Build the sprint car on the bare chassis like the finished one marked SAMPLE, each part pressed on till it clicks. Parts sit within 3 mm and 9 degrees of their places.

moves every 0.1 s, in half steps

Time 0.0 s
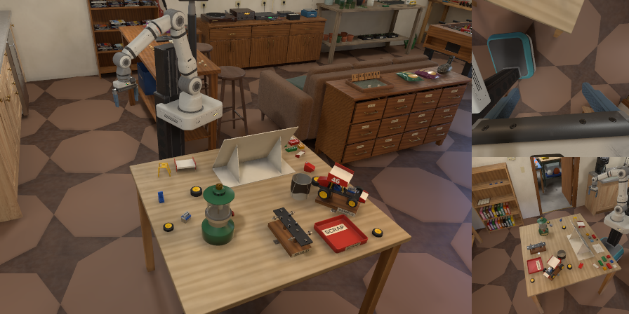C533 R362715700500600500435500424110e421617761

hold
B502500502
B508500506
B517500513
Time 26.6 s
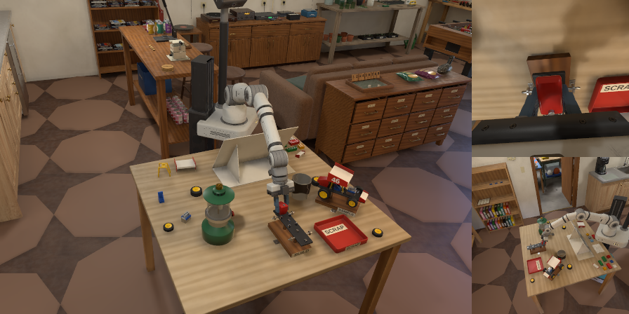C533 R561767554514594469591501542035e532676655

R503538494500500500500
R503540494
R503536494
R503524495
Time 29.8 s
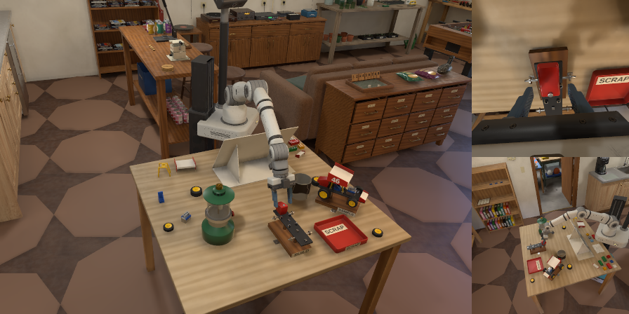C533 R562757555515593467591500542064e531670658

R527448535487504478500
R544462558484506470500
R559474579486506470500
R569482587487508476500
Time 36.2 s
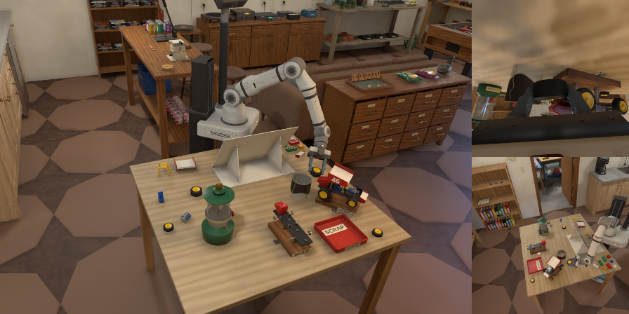C533 R614770637481562424598520492056e581657706

R456426476521484531500
R455432468521484531500
R454438462521482531500
R455450452519480532500
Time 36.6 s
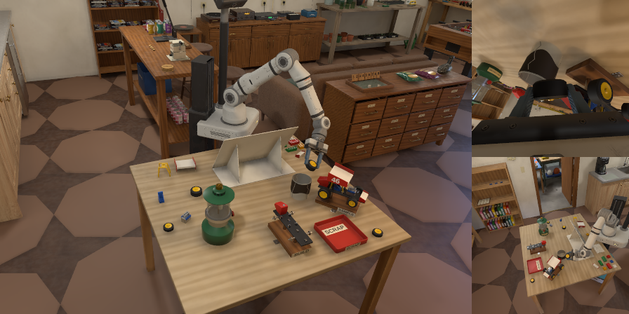C533 R604756630476568431591541509056e570646705

R456458442518478530500
R459468435520478529500
R462474429520478529500
R465482424518476530500
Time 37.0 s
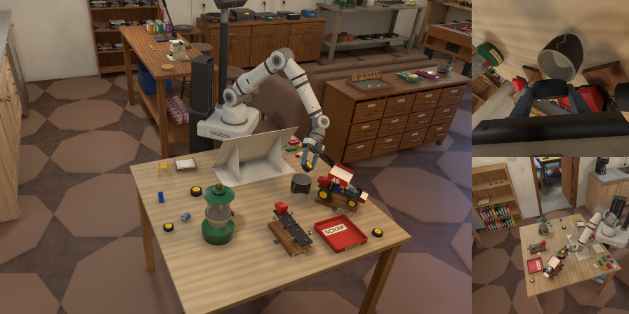C533 R596750616472572437578556529056e562644699

R469492422518476528500
R473500421520474528500
R479506418520474528500
R480512418520474526500
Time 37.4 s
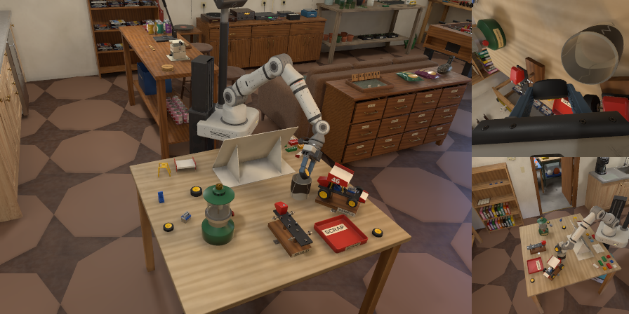C533 R591751600468575442559564550056e560648690

R483518420520472526500
R485520421519472524500
R485522423519470524500
R486524425519470524500
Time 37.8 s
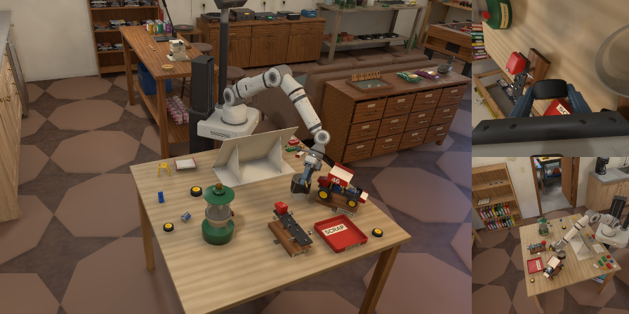C533 R587755584466578447537563569056e559659679

R486524431517470522500
R489526437517470522500
R492528441517468522500
R497530448517468522500
